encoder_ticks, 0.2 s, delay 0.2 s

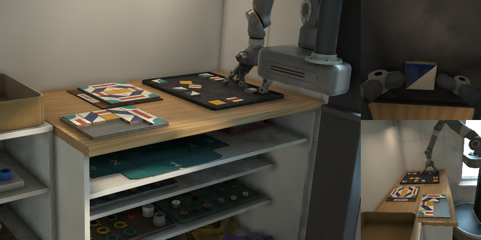R joints 27 45 1 108 -11 32 -32, 517 -231 12, -1 0 -100, 100 -2 -1, 49, tips 0 -38 159, 30 124 157, 0 35 160, -30 125 157. Torso joints 766. Base. Camera -820 1243 498, 73 -61 -30, -63 -78 4
2359,2555,2058,3280,1927,2414,1689,49,0,-38,159,30,124,157,0,35,160,-30,125,157,766,0,0,2048

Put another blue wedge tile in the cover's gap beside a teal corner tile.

2359,2555,2058,3280,1928,2414,1689,40,0,-34,158,30,125,158,0,31,160,-30,124,158,766,0,0,2048
